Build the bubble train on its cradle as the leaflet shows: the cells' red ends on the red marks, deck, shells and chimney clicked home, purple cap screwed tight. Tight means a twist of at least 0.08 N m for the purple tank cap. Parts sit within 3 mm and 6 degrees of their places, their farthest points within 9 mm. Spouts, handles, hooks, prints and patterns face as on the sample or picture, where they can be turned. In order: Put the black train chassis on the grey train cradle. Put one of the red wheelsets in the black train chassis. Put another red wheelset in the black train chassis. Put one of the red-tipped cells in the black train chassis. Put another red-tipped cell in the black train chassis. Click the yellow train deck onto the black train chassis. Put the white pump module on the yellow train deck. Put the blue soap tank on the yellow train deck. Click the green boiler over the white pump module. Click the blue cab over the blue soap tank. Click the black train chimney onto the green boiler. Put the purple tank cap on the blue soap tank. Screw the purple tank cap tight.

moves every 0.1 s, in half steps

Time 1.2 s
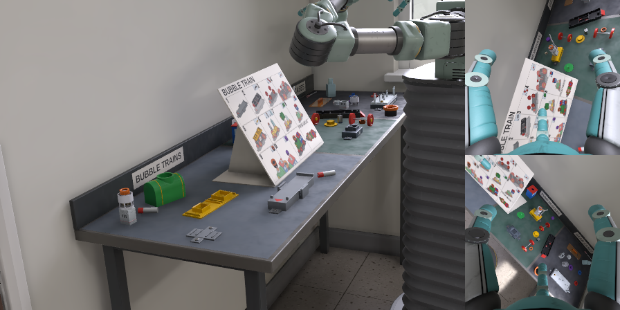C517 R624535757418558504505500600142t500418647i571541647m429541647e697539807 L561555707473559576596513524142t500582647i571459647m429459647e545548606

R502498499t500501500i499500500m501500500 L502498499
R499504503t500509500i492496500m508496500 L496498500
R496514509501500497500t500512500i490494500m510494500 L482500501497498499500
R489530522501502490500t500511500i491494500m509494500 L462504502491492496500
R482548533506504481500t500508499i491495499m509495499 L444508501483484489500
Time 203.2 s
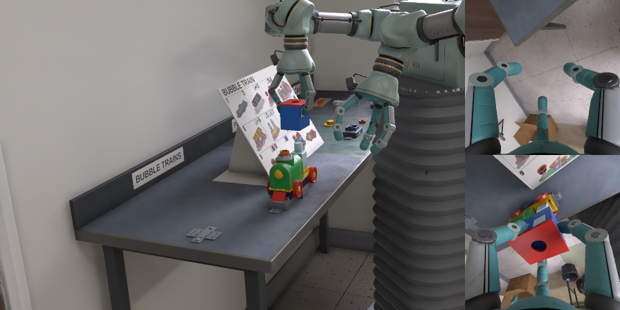C517 R535592626496600497600504503054t500464646i529517646m469518646e534543697 L561596555459589479539537584073t500545647i539478646m461478647e634528520

R507538499
R504518502501498498500
hold
hold
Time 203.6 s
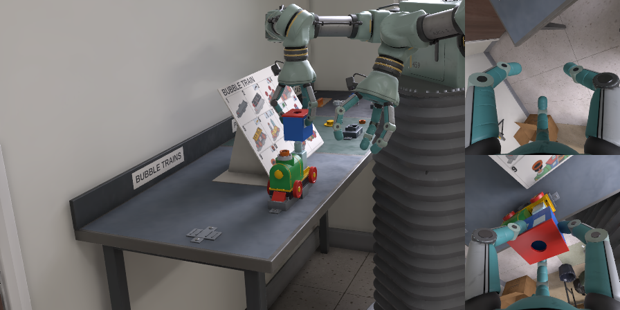C517 R536598625500600500600500504054t500464646i529517646m469518646e534546695 L561596556459589479539537584073t500545647i539478646m461478647e634528520

hold
R501508507499498502500
R501520512496498503500
R501542512
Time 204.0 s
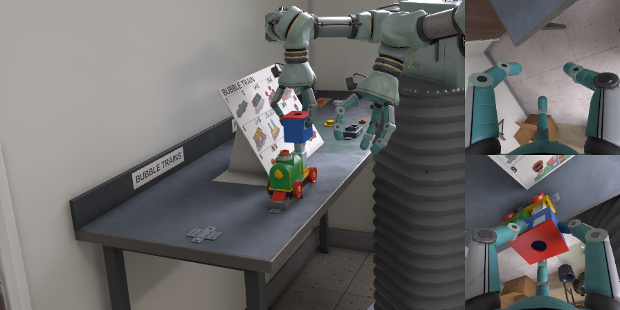C517 R536600626499600500600501505054t500464646i529517646m469517646e534547696 L561596556459589479539537584073t500545647i539478646m461478647e634528520

R500558509
R502568505
R501568503
R499560502
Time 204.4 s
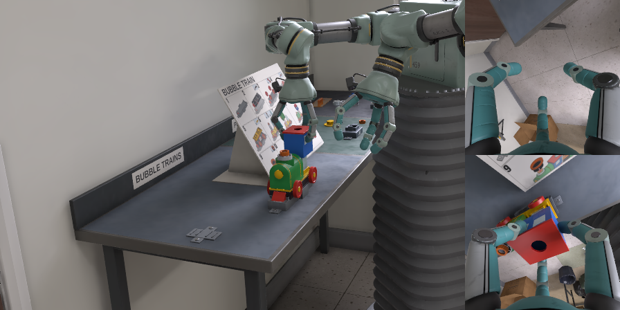C517 R536611626499600499600501505054t500464646i529517646m469517646e533554697 L561596556459589479539537584073t500545647i539478646m461478647e634528520

R500552500
R500540500
R502532501
R501526503
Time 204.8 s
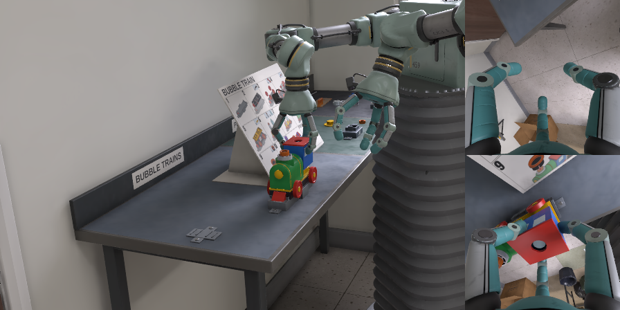C517 R536618626499600499600501505054t500464646i529517646m469517646e534559697 L561596556459589479539537584073t500545647i539478646m461478647e634528520

R501524503
R501522503
R501520503
hold
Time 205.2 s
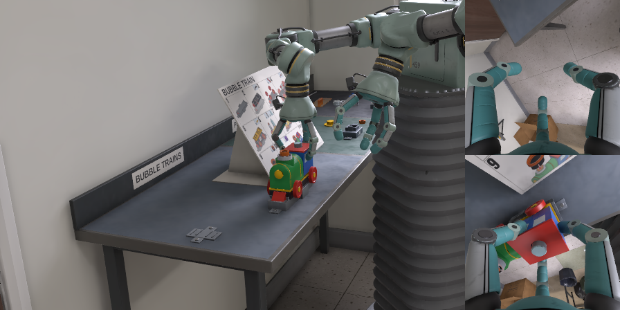C517 R536622626499600499600501505054t500464646i529517646m469518646e534562697 L561596556459589479539537584073t500545647i539478646m461478647e634528520

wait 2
R501502503t500516495i482489494m519486492
R501504503t500505498i494496498m507495498
R501502503t500499500i501500500m499500500
Rt500498500i502501500m499501500
R501498503t500497500i502501500m498501500
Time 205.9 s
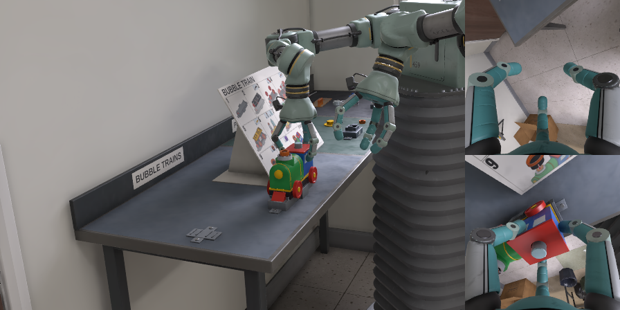C517 R536622626499600499600501505058t500462646i531518646m467519646e534562697 L561596556459589479539537584073t500545647i539478646m461478647e634528520

R501494503t500496500i503502500m497502500
R501484503t500489500i510506500m490506500
R501472503t500491501i510505501
R502456501i508504501m494504501
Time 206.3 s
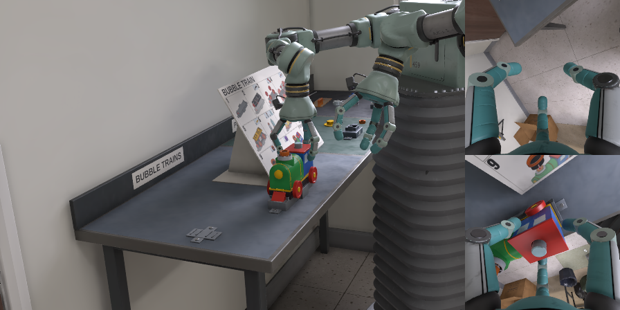C517 R536621626499600499600501505076t500453646i539523646m459523646e534561697 L561596556459589479539537584073t500545647i539478646m461478647e634528520

R502444501m498501500e499472493
R499444497501500498500
R498454495
R498470495
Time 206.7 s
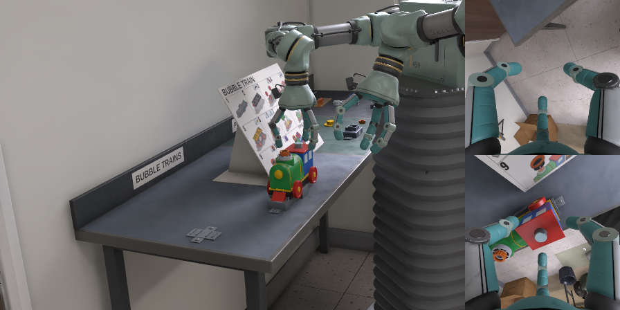C517 R535613625499600499600501505081t500451647i542524647m458524646e534557696 L561596556459589479539537584073t500545647i539478646m461478647e634528520

R499484497503500499500
hold
hold
hold
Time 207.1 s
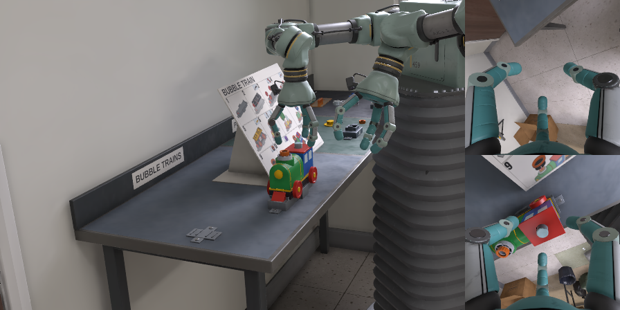C517 R535611625500600500600500505081t500451647i542524647m458524646e534555695 L561596556459589479539537584073t500545647i539478646m461478647e634528520

hold
Rt500508500i493496500m507496500
Rt500512500i490494500m511494500
Rt500512500i490494500
Rt500513500i489494500m510494500
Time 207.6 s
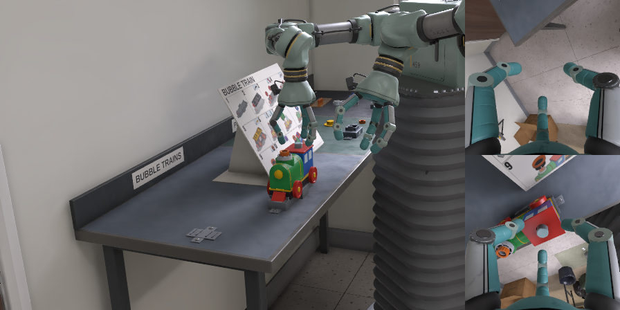C517 R535611625500600500600500505062t500461647i534519647m466520646e534555695 L561596556459589479539537584073t500545647i539478646m461478647e634528520

Rt500513500i489494500m510494500
Rt500508500i489494500m510494500
Rt500506500i495497500m504498500
Ri496498500m504498500
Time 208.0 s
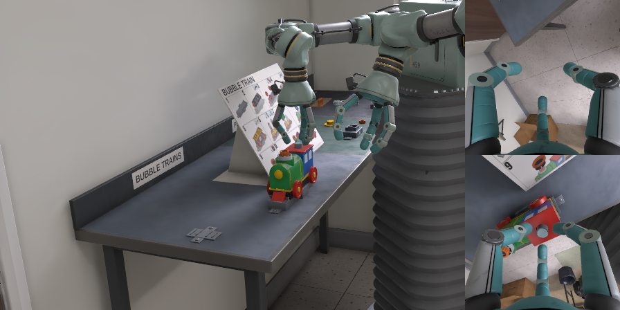C517 R535611625500600500600500505037t500473647i523513647m476514647e534555695 L561596556459589479539537584073t500545647i539478646m461478647e634528520

Rt500505498i495497498m504498498
Rt500510496i488493495m512493496
R501504503t500501500i499500500m501499500
R501514503t500497502i503502502
